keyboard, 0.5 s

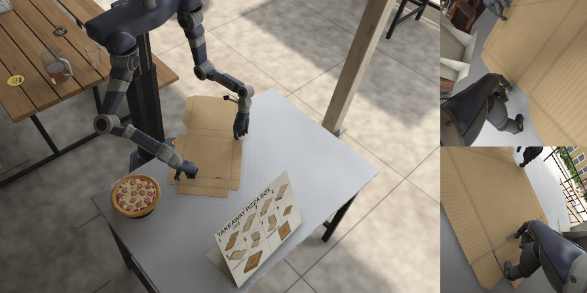R -108 1526 1002, -6 98 -19, 91 13 40, 39, tips 15 9 116, 15 82 116, 6 43 75, -10 40 66, -22 39 60. L 163 1528 1295, 18 98 8, 33 -13 93, 40, tips 15 -9 116, 15 -84 116, 6 -44 74, -10 -40 66, -21 -39 60. Base. Camera 2389, 3 79 62, 100 -4 0

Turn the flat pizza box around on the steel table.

R> a2 w18 q1 z3 index 0 1 -1 L> d19 s4 q1 z2 index 1 -2 -1
